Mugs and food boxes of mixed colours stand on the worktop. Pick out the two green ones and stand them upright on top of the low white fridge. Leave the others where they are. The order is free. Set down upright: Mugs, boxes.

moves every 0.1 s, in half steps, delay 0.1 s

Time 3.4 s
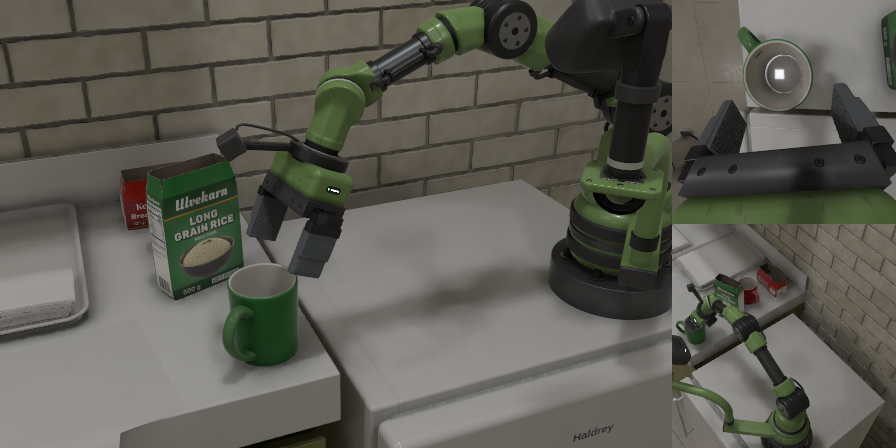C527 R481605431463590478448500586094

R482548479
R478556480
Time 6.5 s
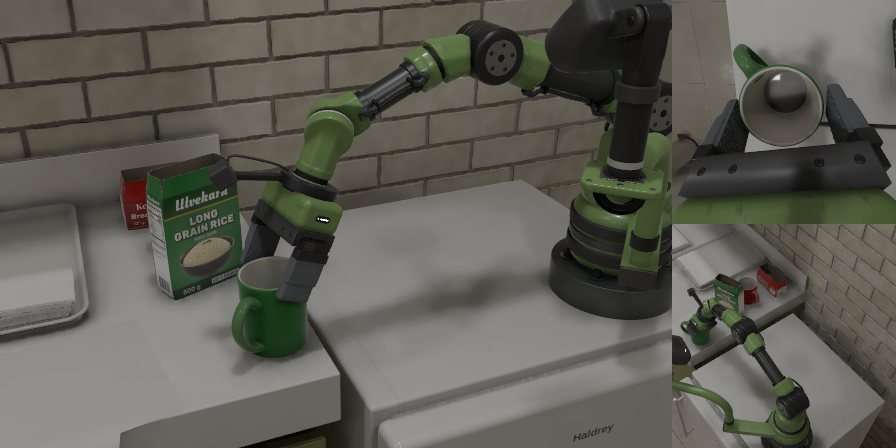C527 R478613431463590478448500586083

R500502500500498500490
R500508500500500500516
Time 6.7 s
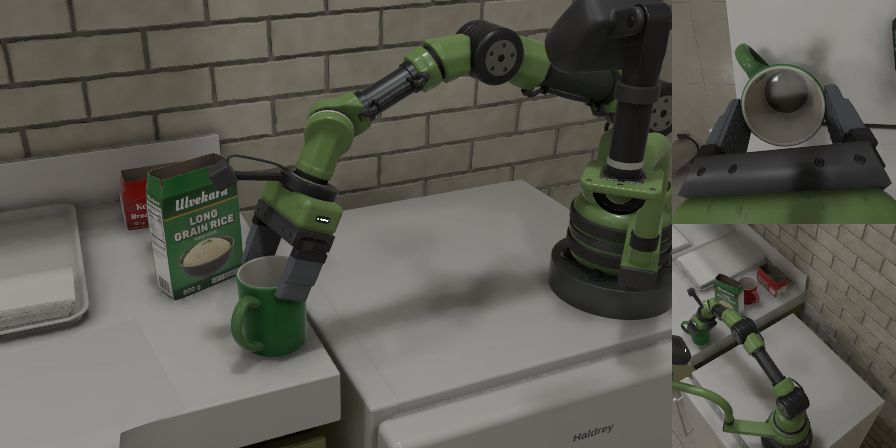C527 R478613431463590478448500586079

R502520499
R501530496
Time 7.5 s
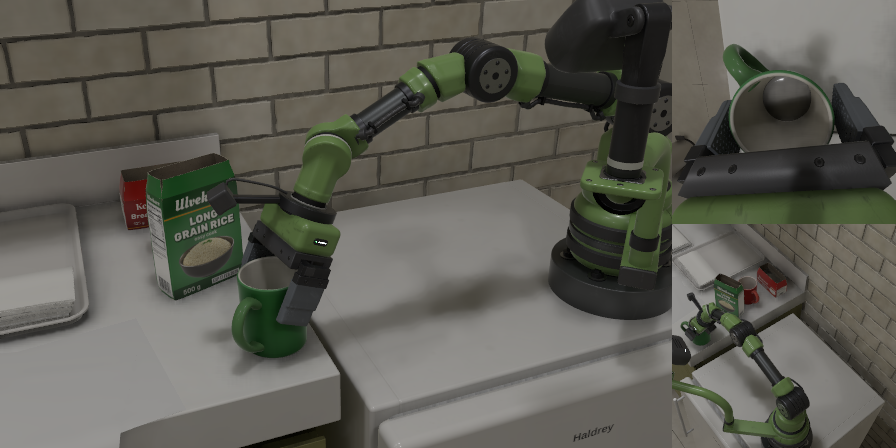C527 R478620430463590478448500586094

hold
hold
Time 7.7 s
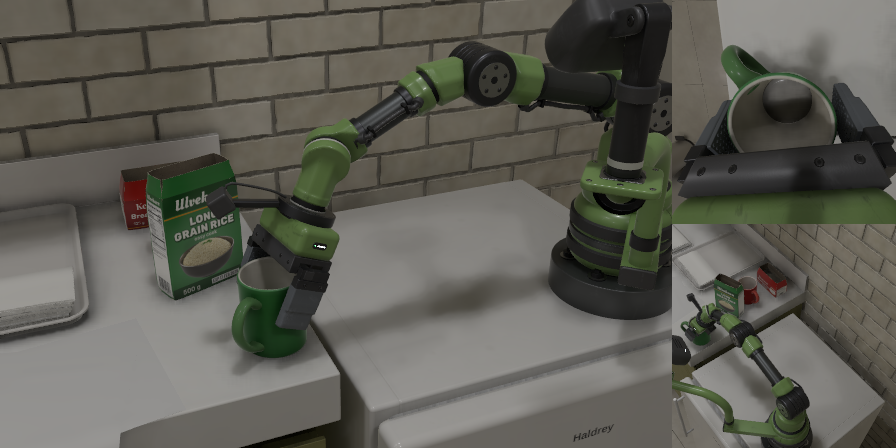C527 R477621430463590478448500586094

R500500500500500500460
R500500500500500500460
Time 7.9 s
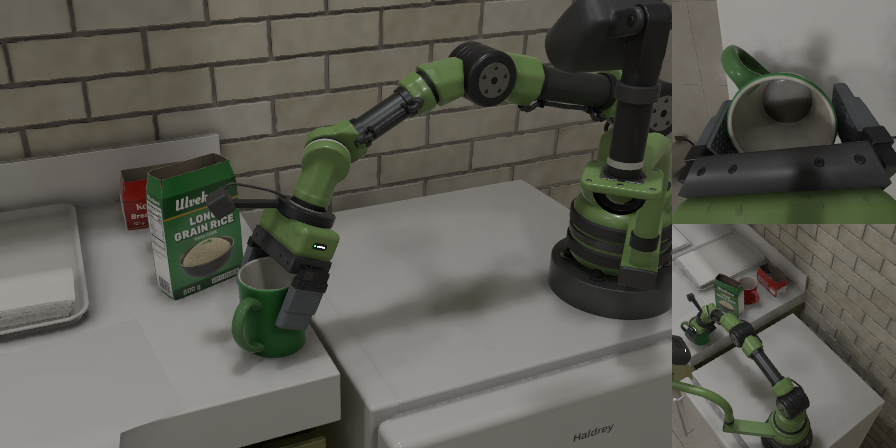C527 R477621430463590478448500586094

R500500500500500500460
R500500500500500500490
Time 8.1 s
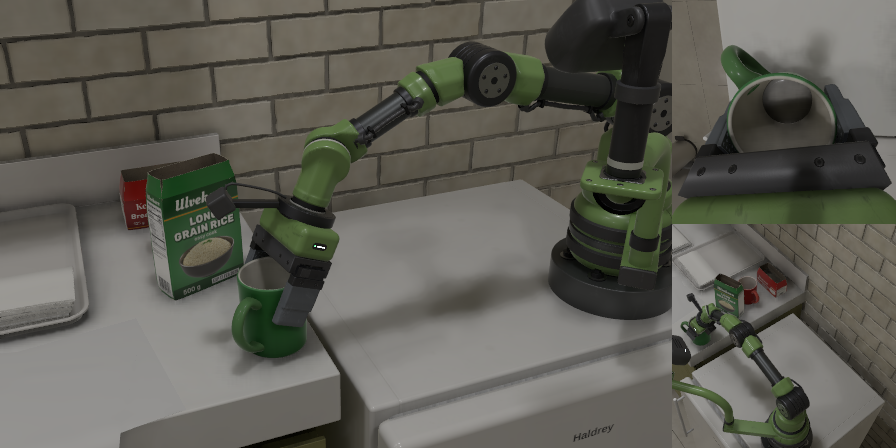C527 R477621430463590478448500586079

R500490502500500500490
R501474504500500500490
R507460514
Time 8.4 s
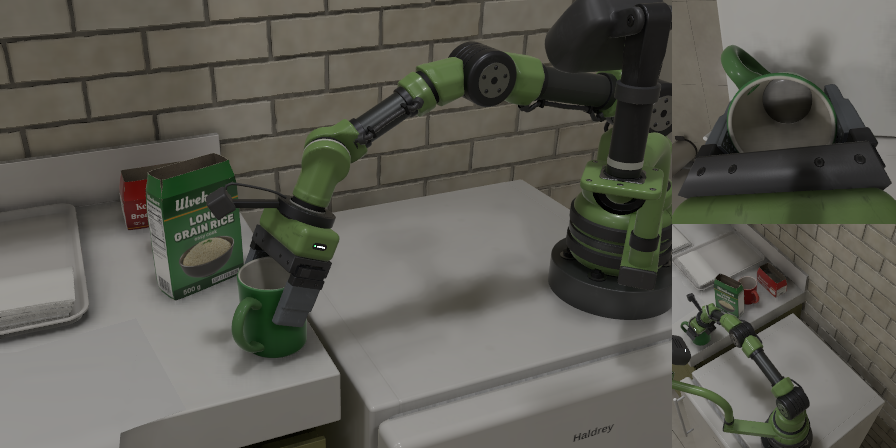C527 R477621430463590478448500586079

R516454526
R522460530
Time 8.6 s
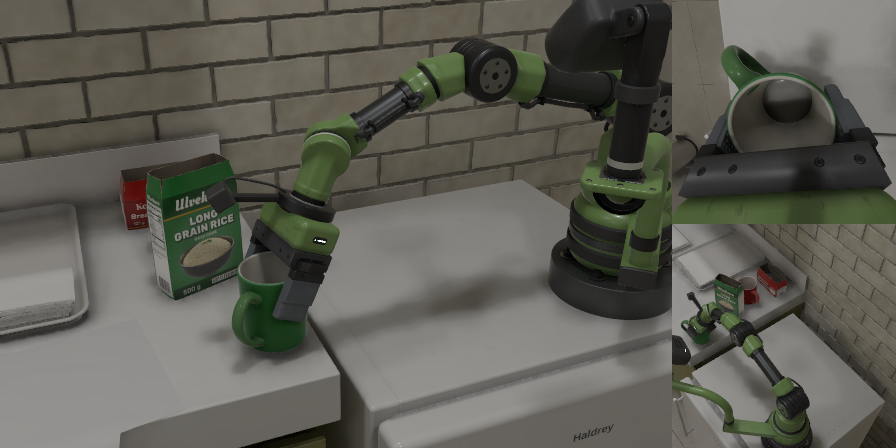C527 R478618430463590478448500586079

R517474523
hold
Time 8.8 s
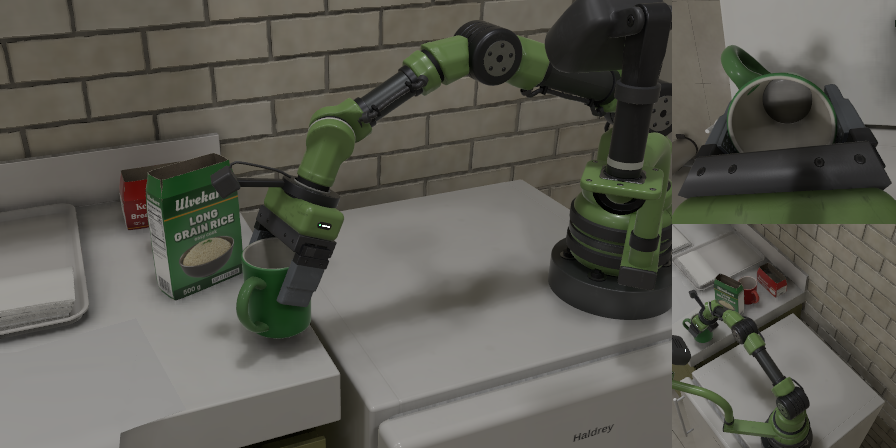C527 R479615433463590478448500586079

hold
hold
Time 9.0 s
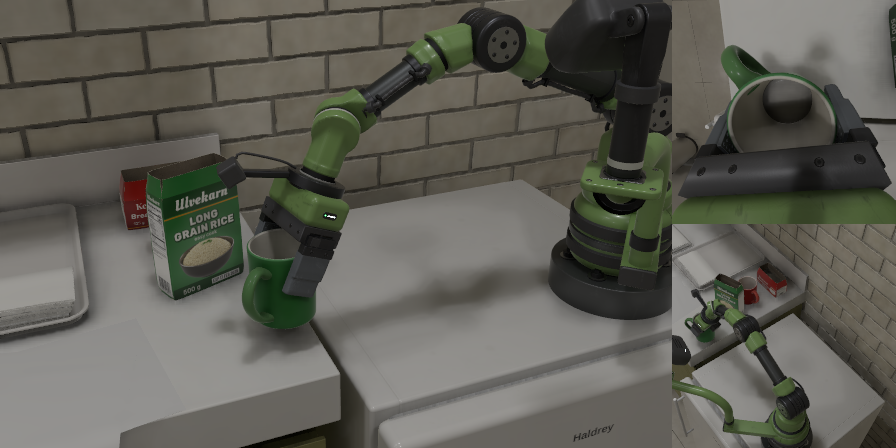C527 R480614434463590478448500586079

hold
R515492522500498500500
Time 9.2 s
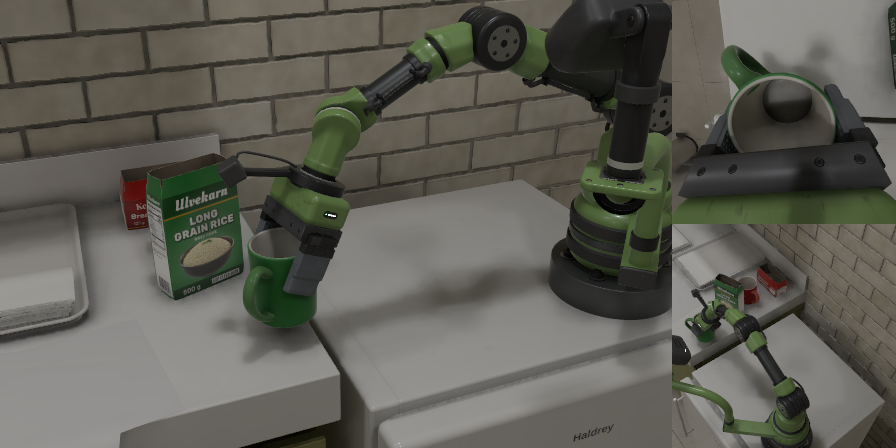C527 R481614434463590478448500586079

R532486547500496500500
R554484578500494500500
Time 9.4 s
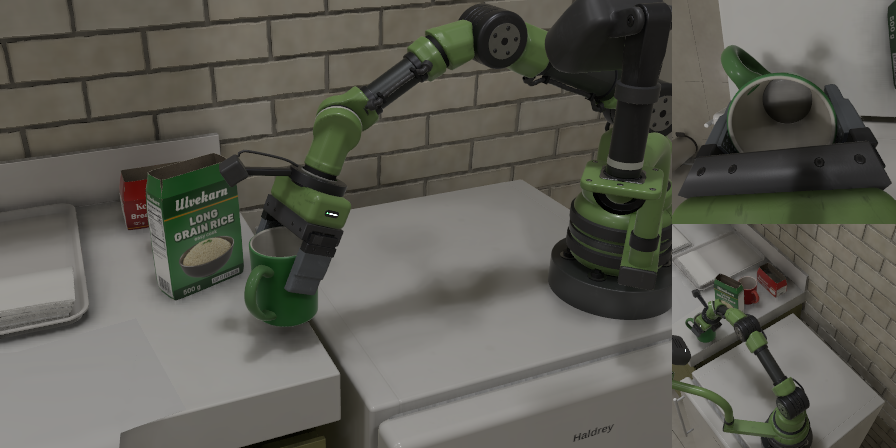C527 R481613436463590477448500585079

R569488600500494500500
R580496613500492500500
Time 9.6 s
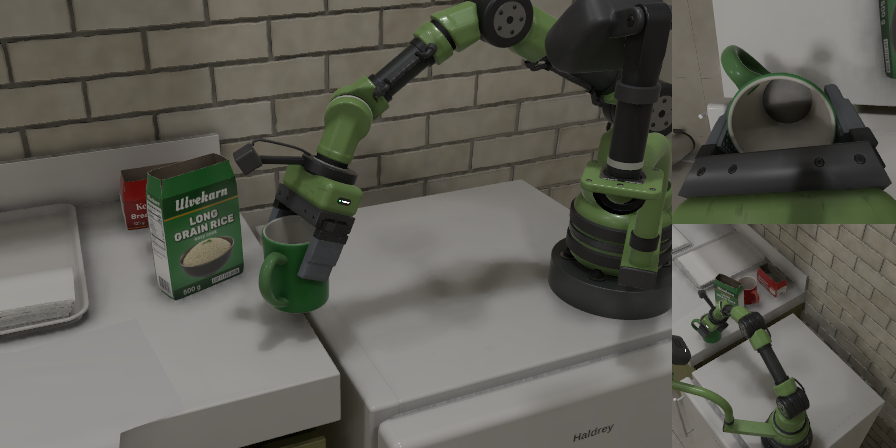C527 R486612442463590477446500584079

R585504619500492500500
R582514616
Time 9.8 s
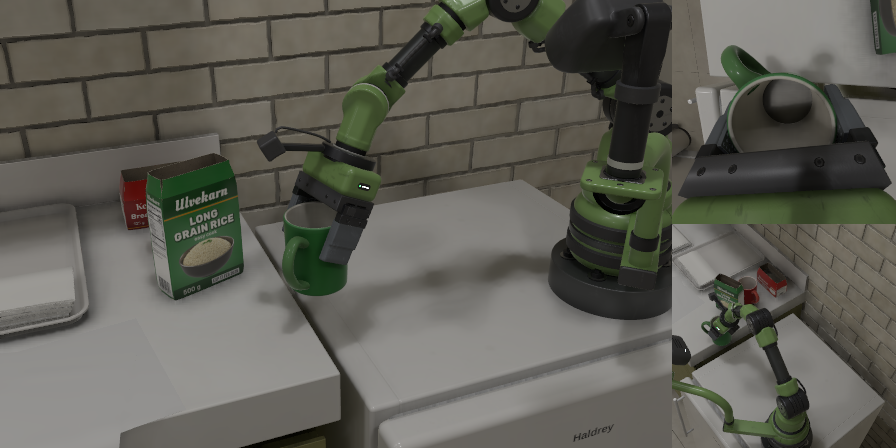C527 R492612450464590475445500583079

R577522608502496499500
R569530598
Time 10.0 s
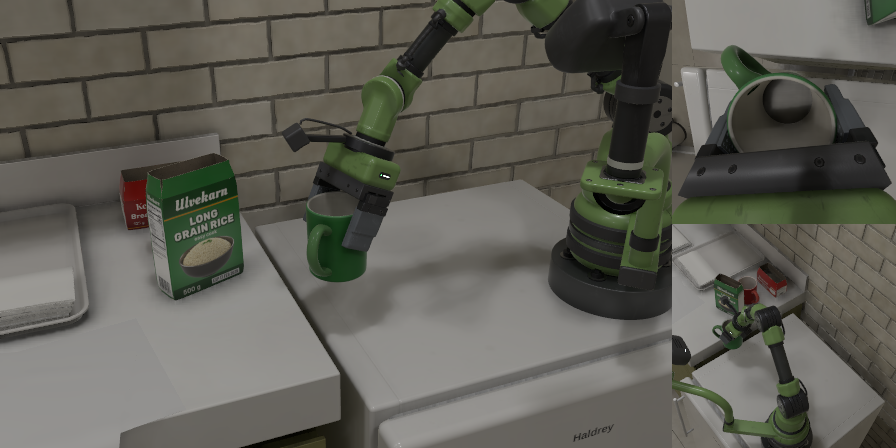C527 R498613459464590474443500582079

R563538589
R556548577
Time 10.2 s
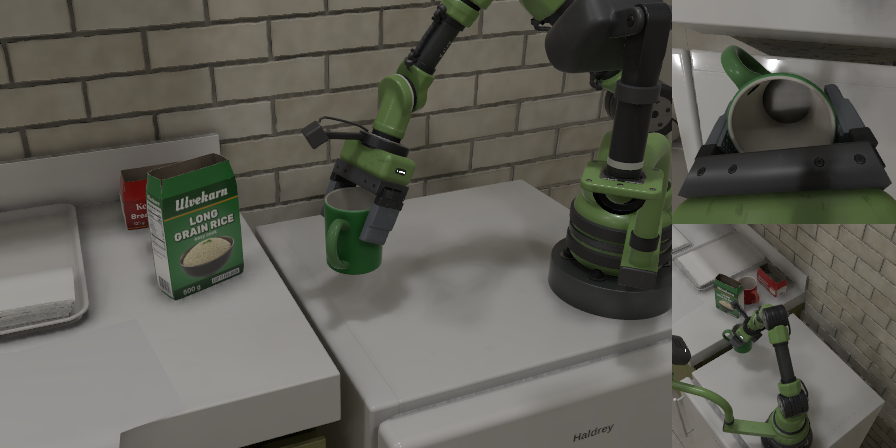C527 R502614465464590475443500582079

R548558567
R538568550
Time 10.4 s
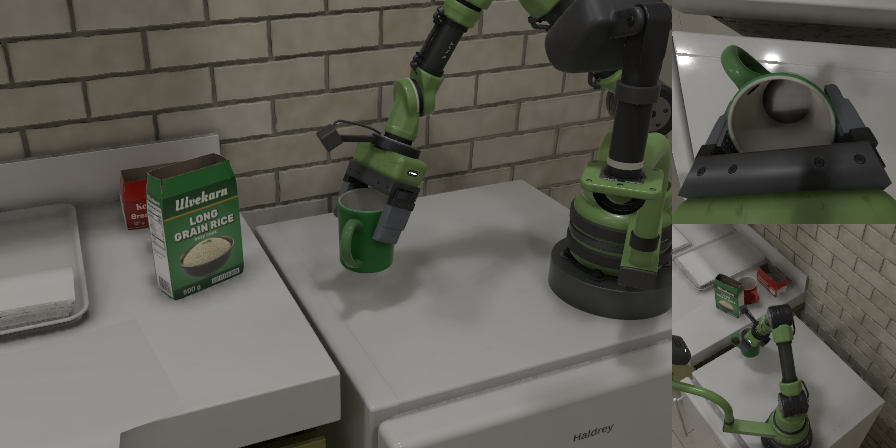C527 R507619473464590475442500582079

R526572537
R517566523
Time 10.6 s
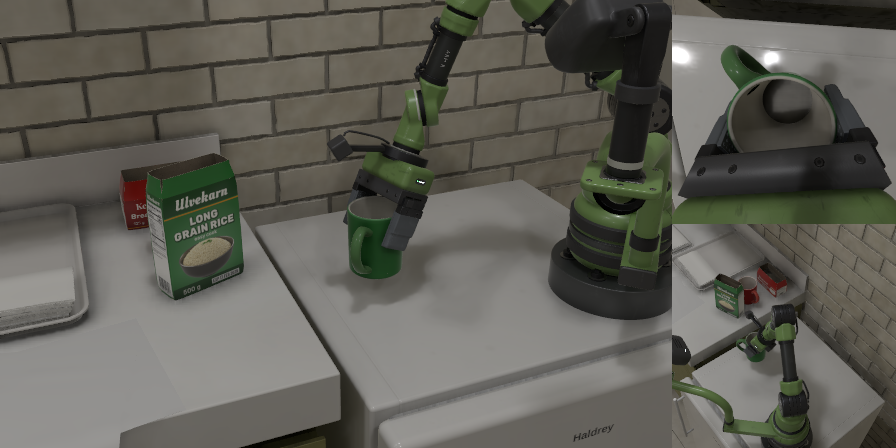C527 R510624477465590475443500582079

R509554512
R505538505
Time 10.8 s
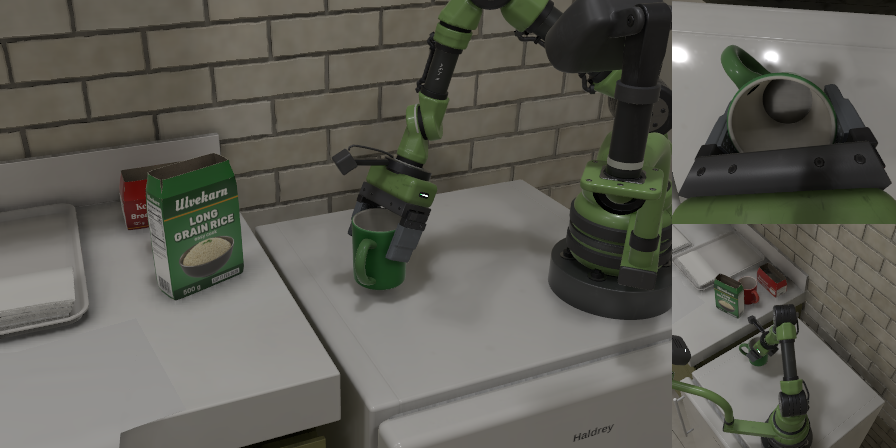C527 R512630479465590475443500582079

R501524502
hold
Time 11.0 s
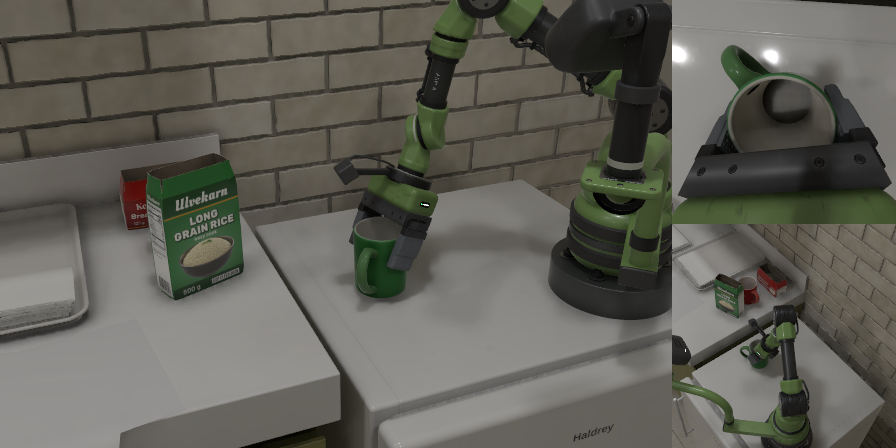C527 R512632479465590475443500582079

hold
hold
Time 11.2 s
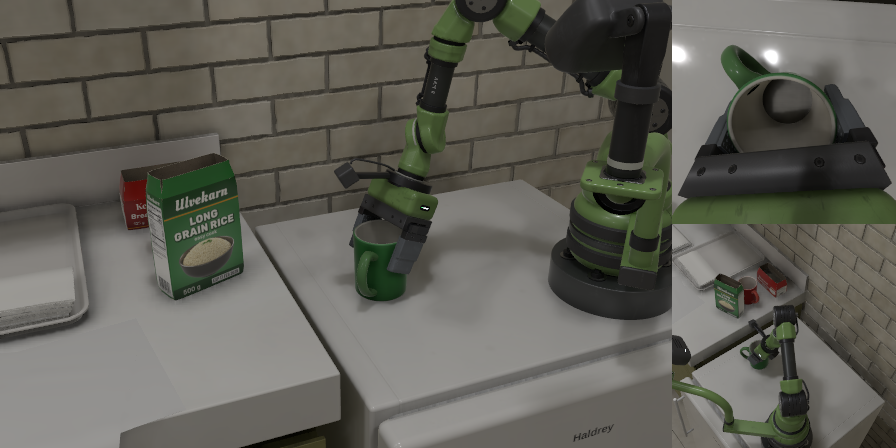C527 R512634479464590475442500582079

hold
R500500500500500500516
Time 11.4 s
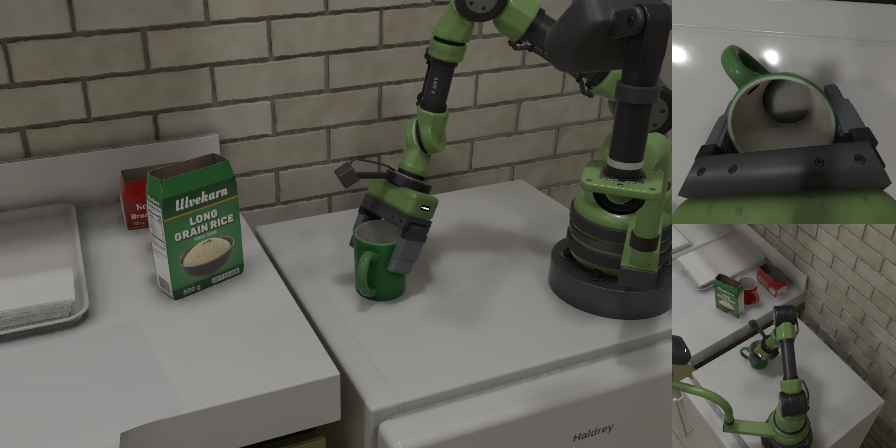C527 R512634479464590475442500582079

hold
R500498500
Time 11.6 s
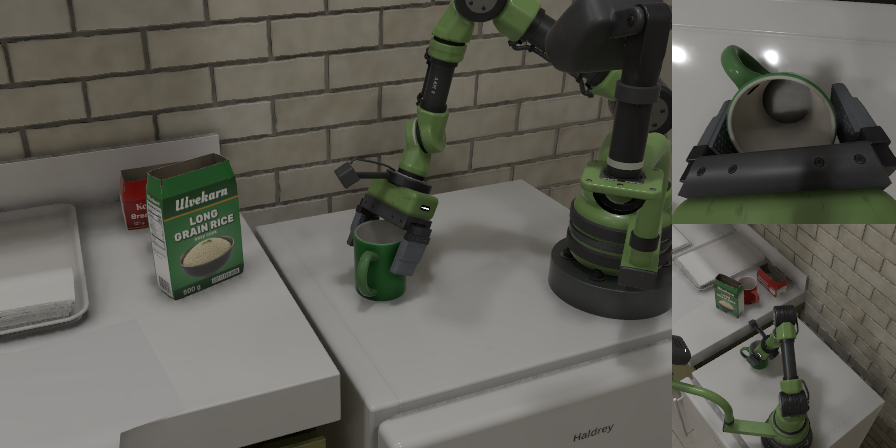C527 R512634479464590475443500582094

R500492500
R500466500
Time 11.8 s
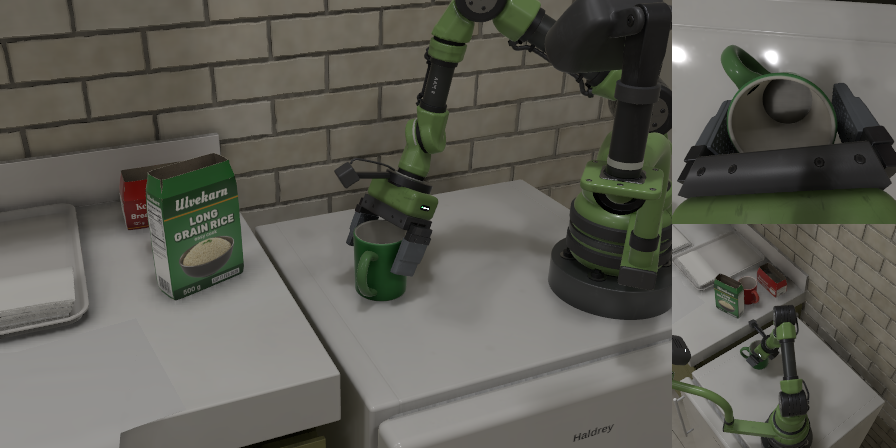C527 R512633479464590475442500582094

R498438500
R496414499
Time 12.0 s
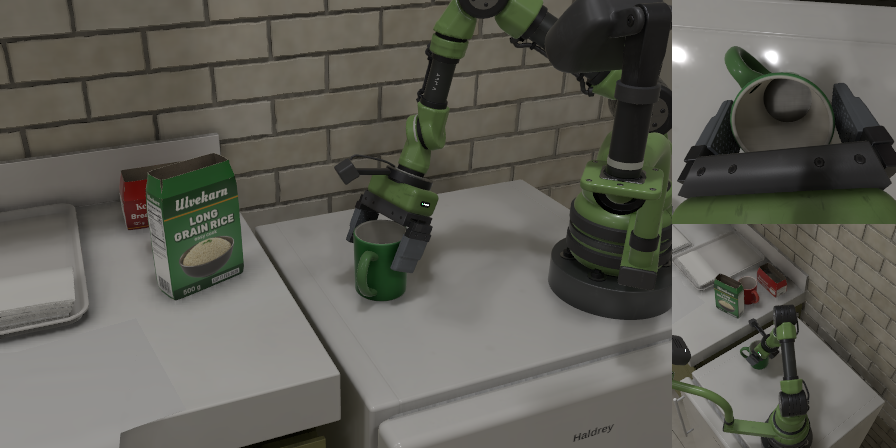C527 R512631479464590475442500582094

R488402499500500502500
R465398500493500511500
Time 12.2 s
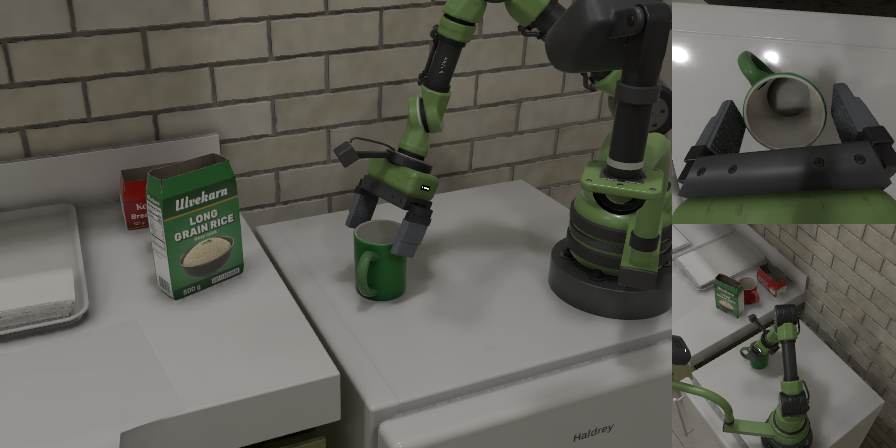C527 R512624479464590475442500582094

R438396502485498521478
R407398501474496533500
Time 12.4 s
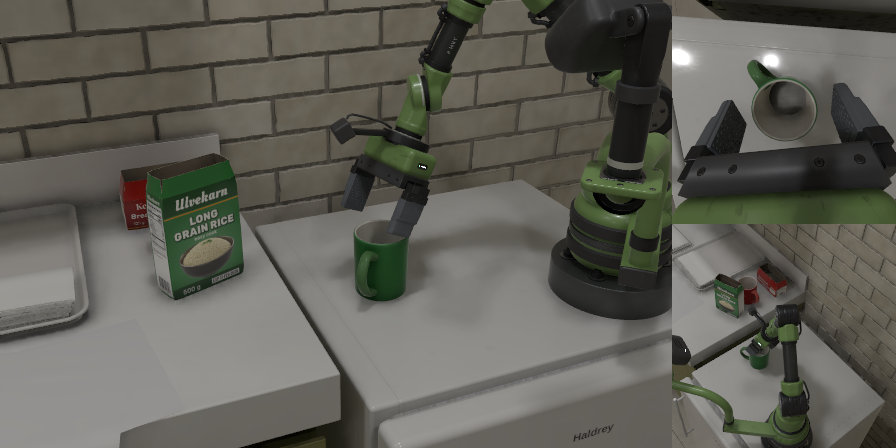C527 R509616479462588473442500582094

R387400500467492544500
R370408501461490553500
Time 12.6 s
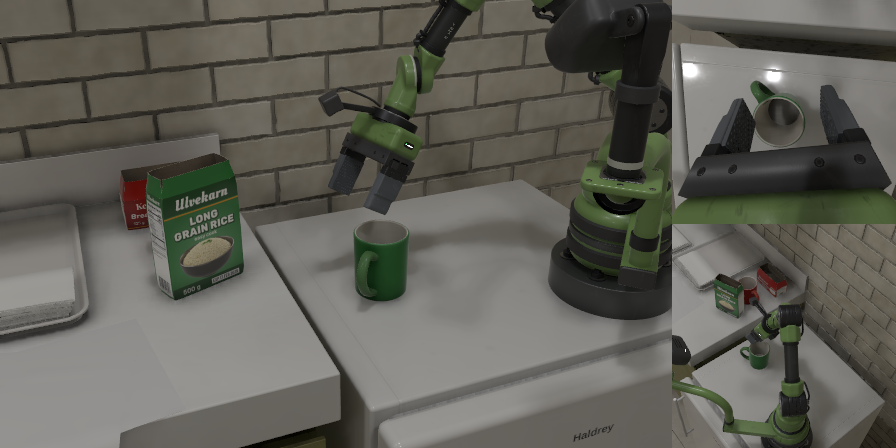C527 R502608479455583467441500581072

R362416501458490556500
R360428502459490554500
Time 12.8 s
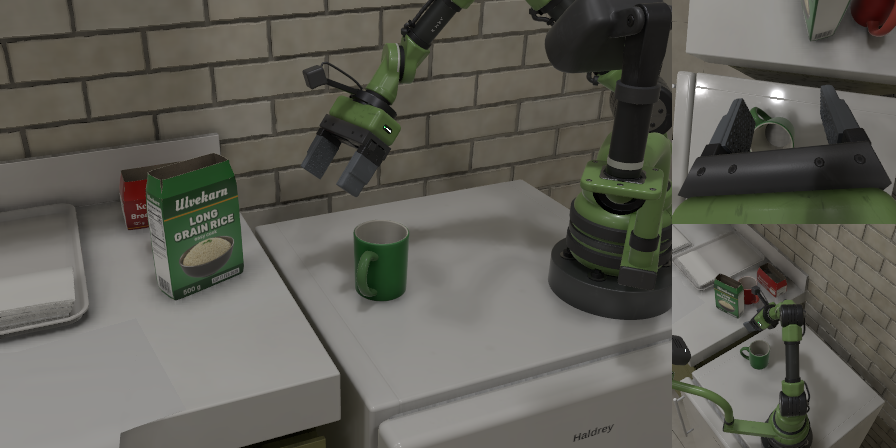C527 R492601479445572457439500579072

R364444503462492549500
R380466505471494538500
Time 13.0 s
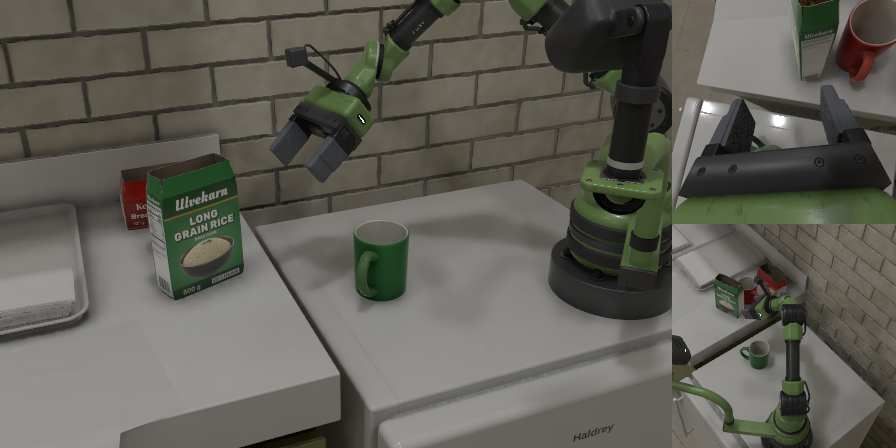C527 R481595479437558449437501578072

R403484504477496529500
R437496504
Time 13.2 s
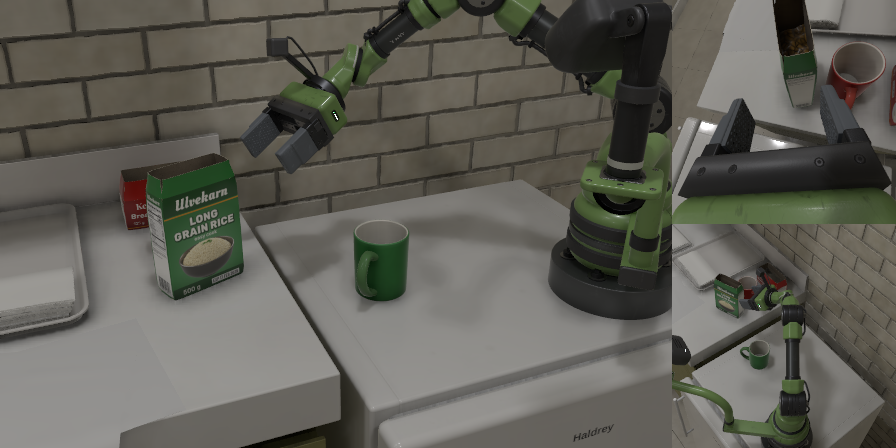C527 R471592479433548443435500576072

R467500502
R485502501
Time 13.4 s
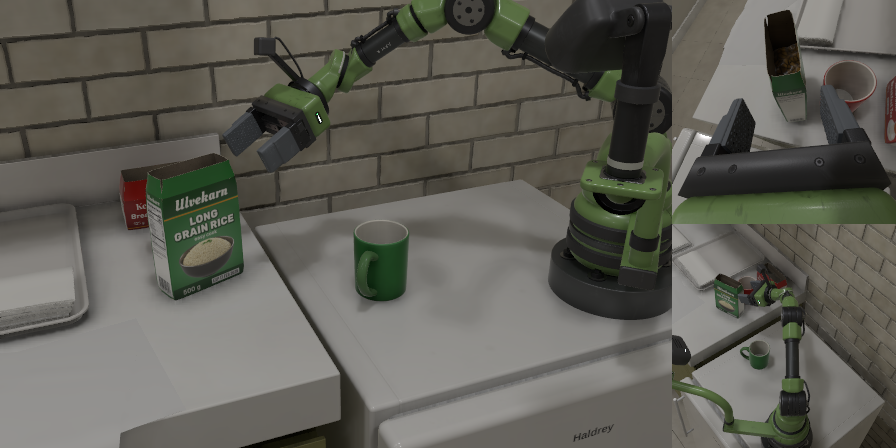C527 R466592480431542441435500576072

hold
hold
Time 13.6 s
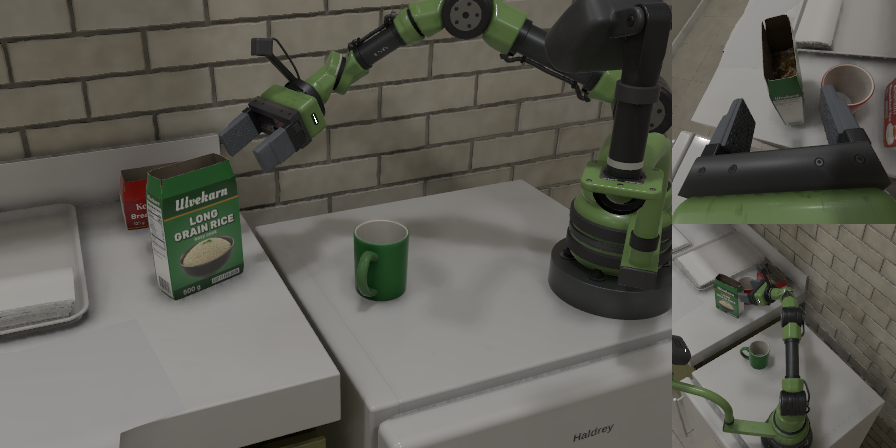C527 R466592480431541440435500576072

hold
R489510487500498500500
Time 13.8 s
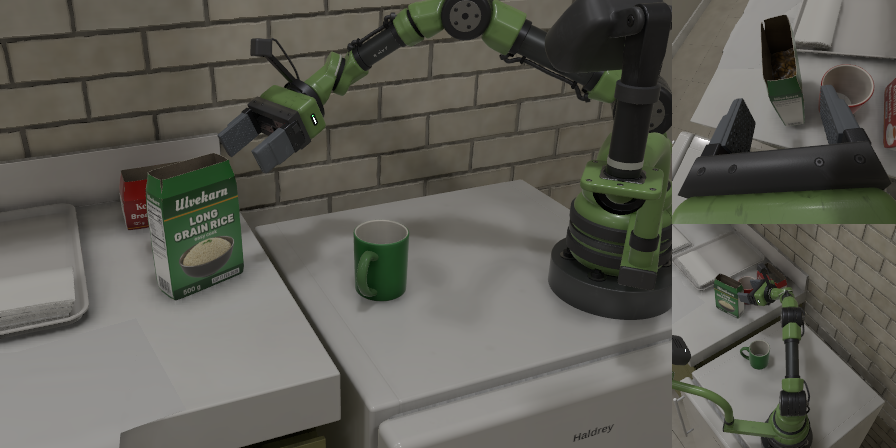C527 R465592480431541441435500576072

R475518474500498500496
R462526462
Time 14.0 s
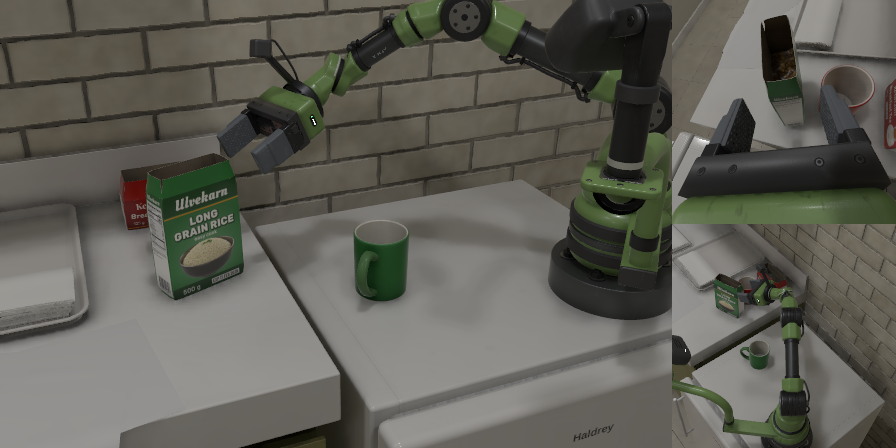C527 R465593479431541441435500576072

R456528459500498500496
R454528459500498500496
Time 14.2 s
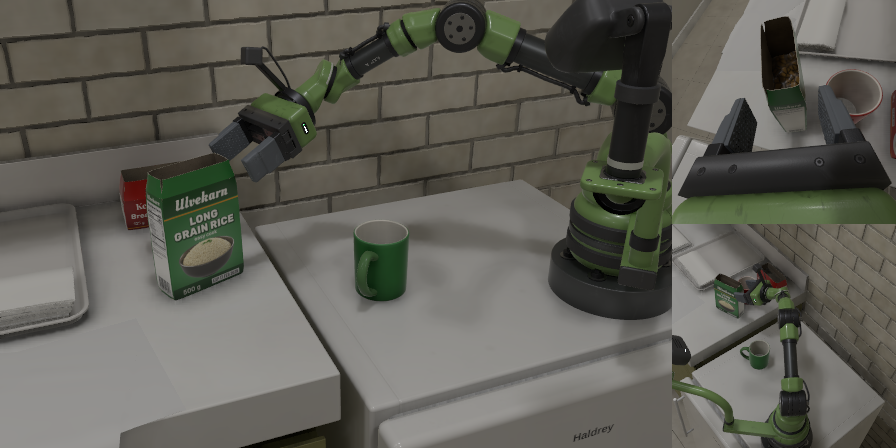C527 R461595476431541440434500575067

R454526460500500502496
R459524464500500502495
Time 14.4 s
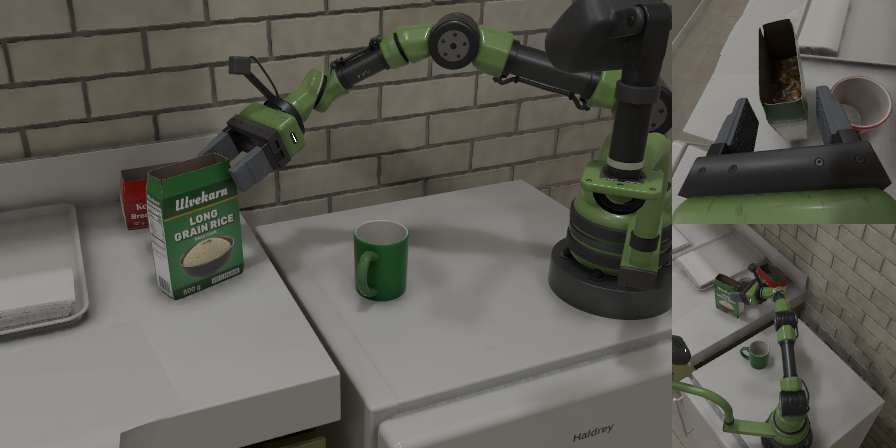C527 R458597473432541439434500575063

R468520472
R480512481
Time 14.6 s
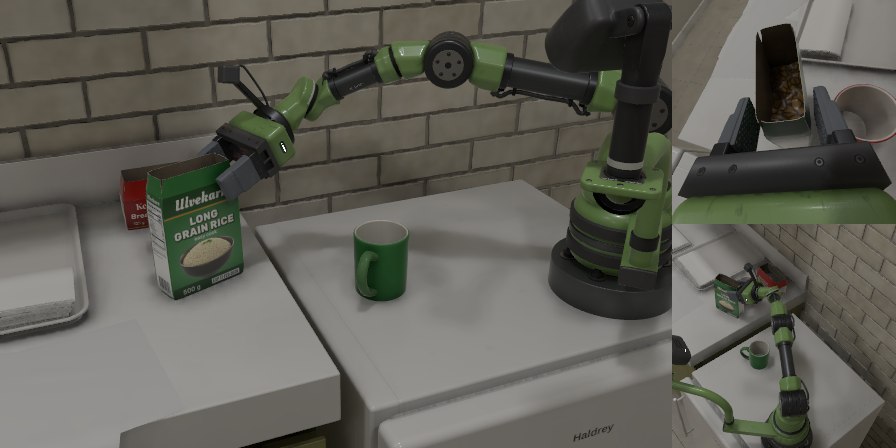C527 R455599470432541439434500575059

hold
hold
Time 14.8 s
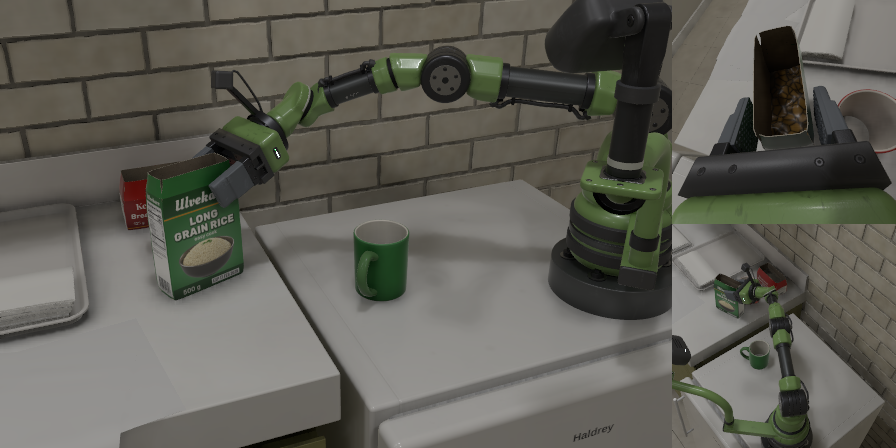C527 R453600468432541439434500575059

R498500500500500500496
hold
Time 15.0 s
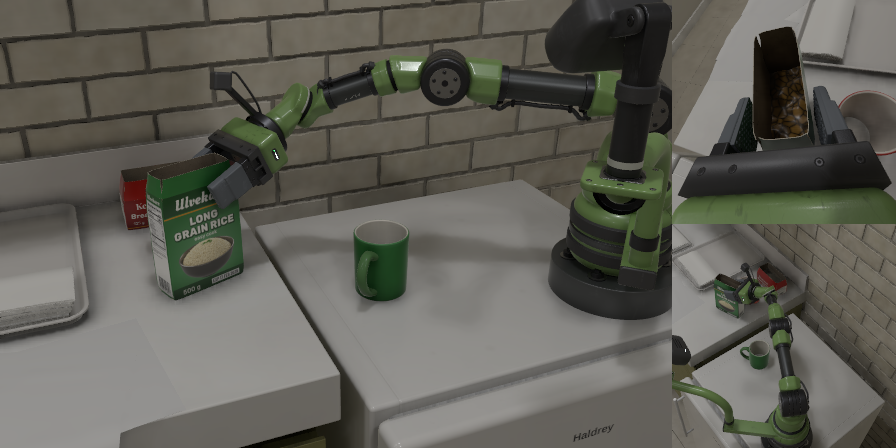C527 R453600468431541439434500575055

R500500500500500500496
hold
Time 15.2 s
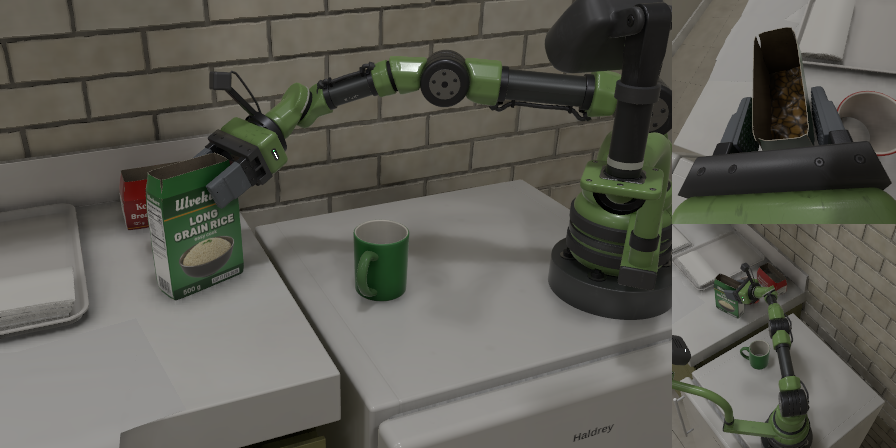C527 R453600468432541439434500575055

R500502500500500500496
hold
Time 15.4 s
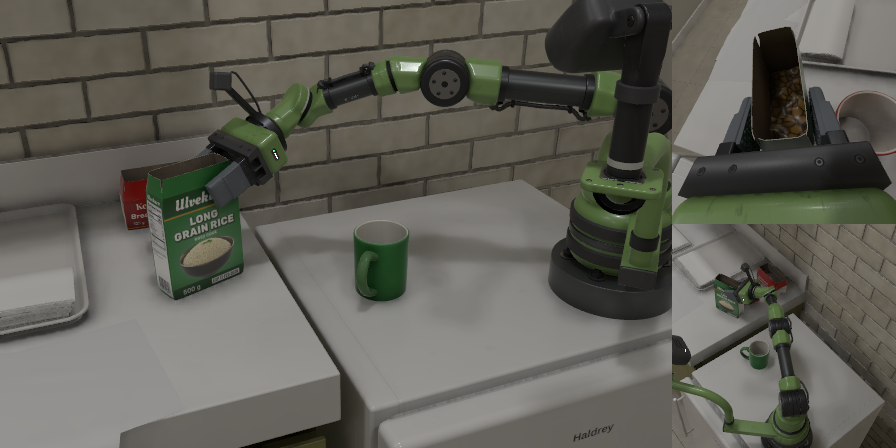C527 R453600468431541440434500575048

R500500500500500500496
hold
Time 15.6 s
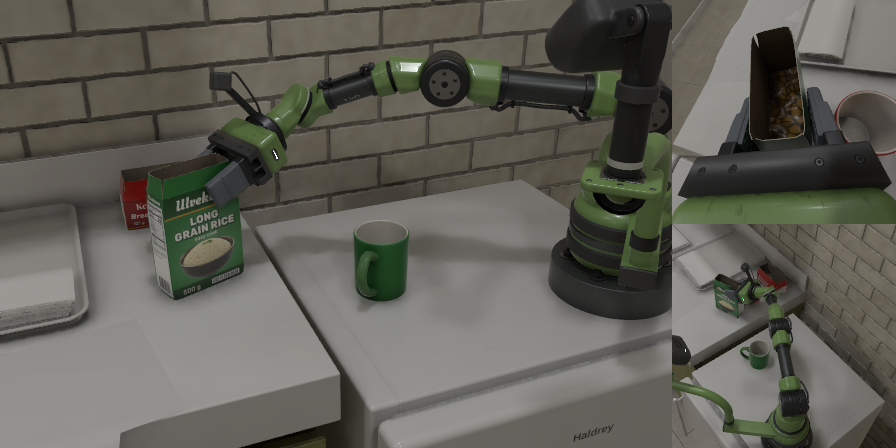C527 R453600468431541440434500575048

R500498500500500500496
R500482500
R502464500
R509444506500504500500
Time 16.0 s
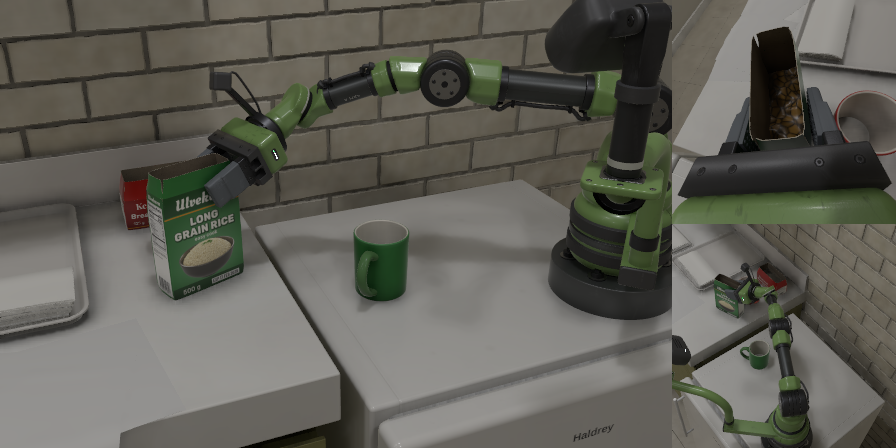C527 R453600468431541440434500575047

R514438511
R513450513500506502500
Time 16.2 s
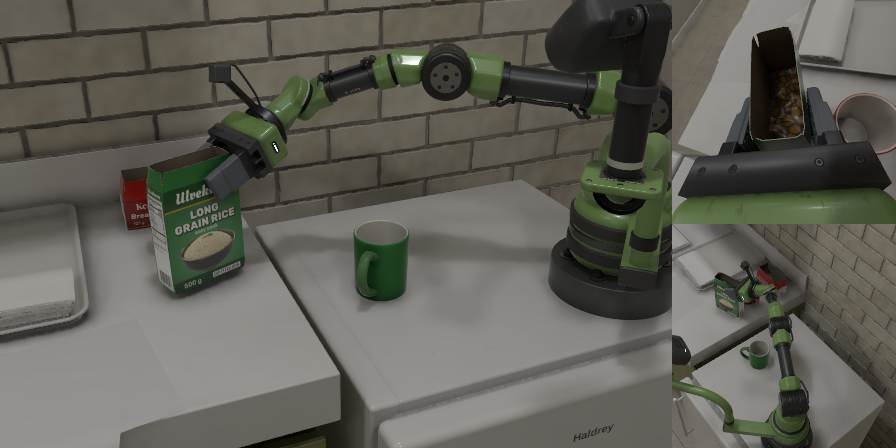C527 R453597468432541440434500575047

hold
hold
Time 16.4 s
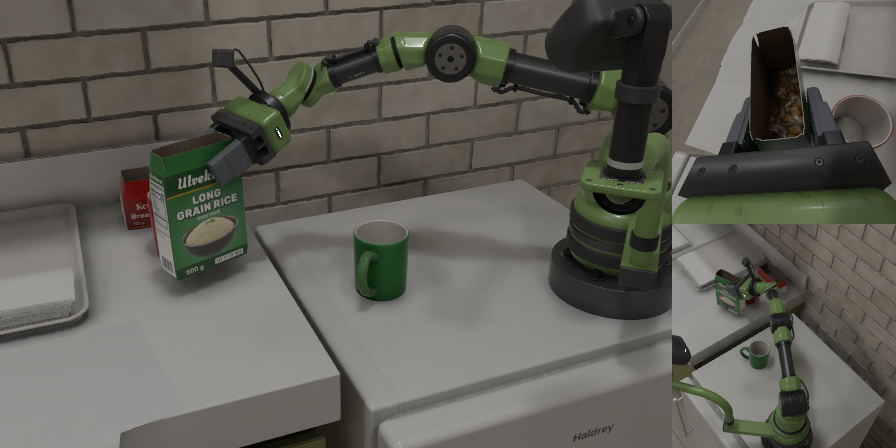C527 R454592469431541441435500576047

hold
hold
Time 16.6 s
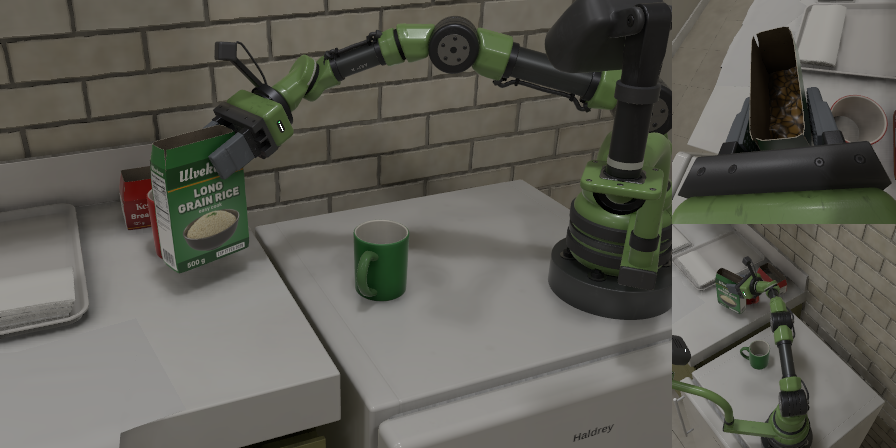C527 R455591470430541442436499577047

hold
R519482515498506501500
R542470532498512501500
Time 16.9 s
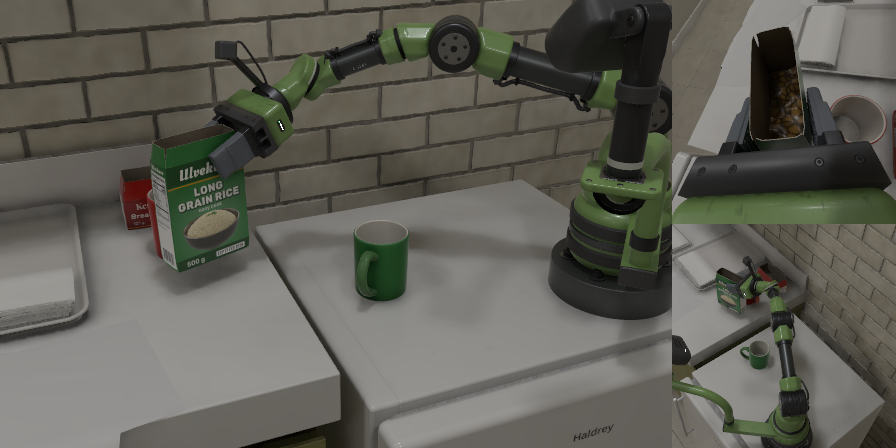C527 R455591470430541442436499577047

R567464555498520501500
R585472567500524500500
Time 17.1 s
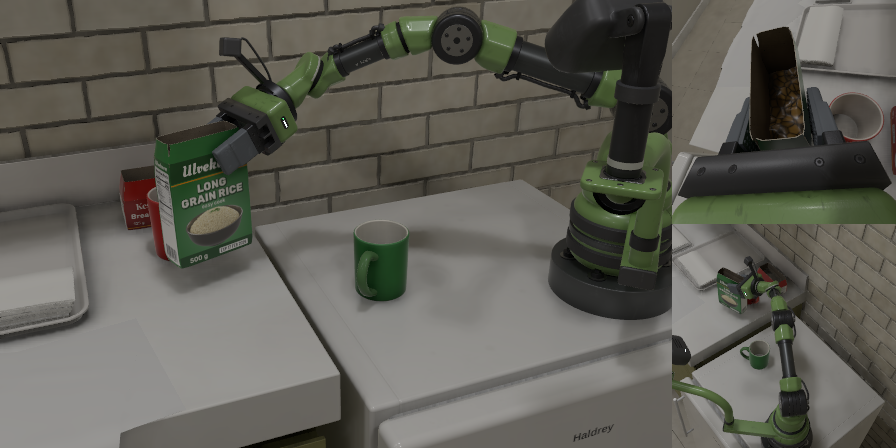C527 R457589472428540443438500578047

R601486579500530500500
R611498586500536500500
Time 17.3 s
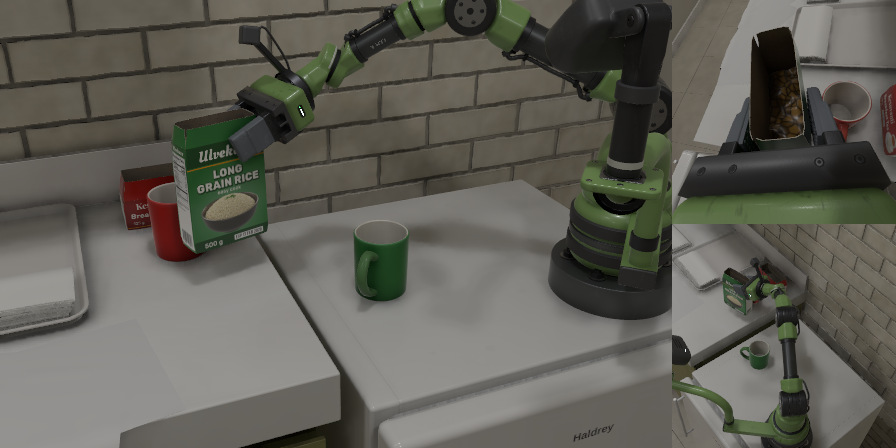C527 R463586476425540448443500582047

R618512591500540500500
R621524596500544500500
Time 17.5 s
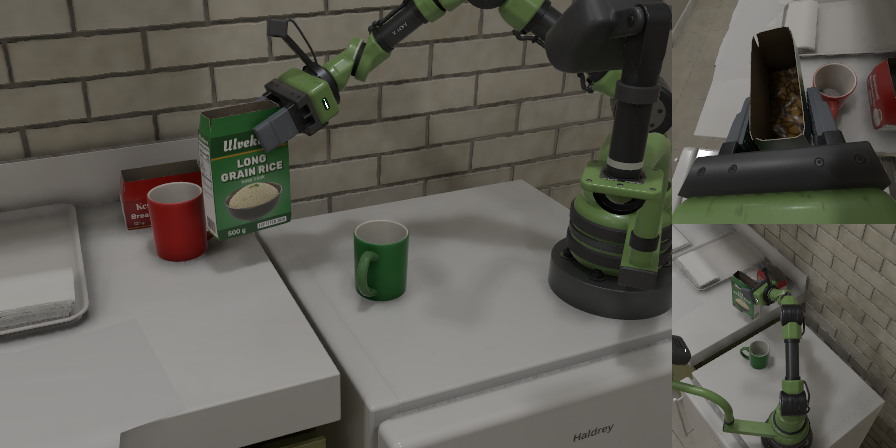C527 R469586481422540453448500585047

R621536596500546500500
R619548596500546500500
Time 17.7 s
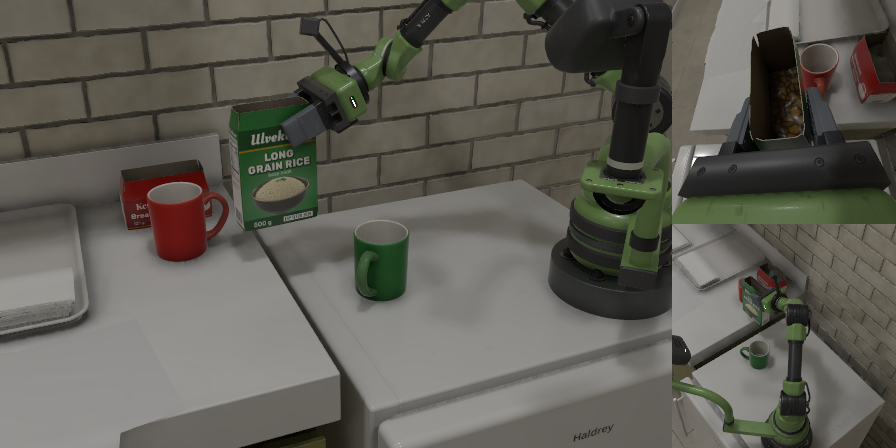C527 R480587490416540464461500592047

R611562588500544500500
R598574580500542500500
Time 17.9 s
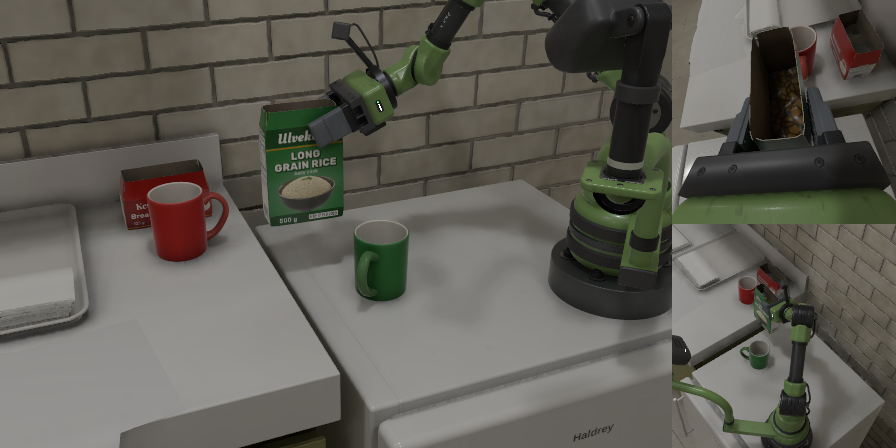C527 R490591498412540475472500596047

R580582564500536500500
R559586547500528500500
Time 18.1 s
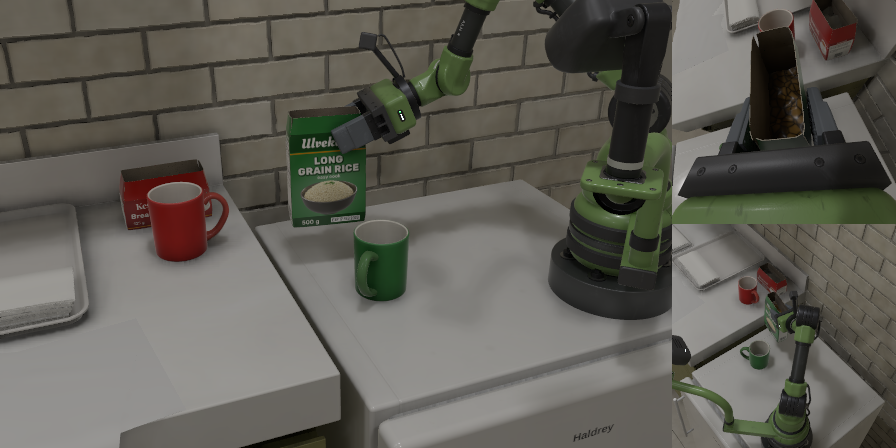C527 R496594503410540483481500598047

R538578529500518500500
R521568515
